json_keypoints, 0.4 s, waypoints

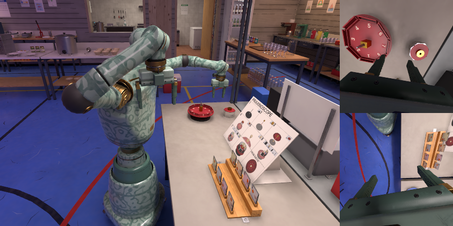R 323 -374 420, 2 0 -100, 85 53 2, 110. L 504 431 163, -1 -2 -100, 94 34 -2, 60. Base. Camera 550 -1024 715, -24 87 -44, 96 27 0
{"right": {"points": [320.8, -374.0, 540.0, 267.8, -408.3, 419.0, 377.9, -339.1, 421.0]}, "left": {"points": [504.7, 433.1, 283.5, 540.9, 444.2, 162.8, 466.1, 416.8, 164.1]}, "base": [0.0, 0.0, 0.000]}

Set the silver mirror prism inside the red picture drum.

{"right": {"points": [320.8, -374.2, 540.0, 267.7, -408.5, 419.0, 377.8, -339.4, 421.0]}, "left": {"points": [592.6, 466.5, 252.7, 630.4, 478.8, 132.6, 555.5, 451.3, 132.7]}, "base": [-0.1, 0.2, 0.000]}
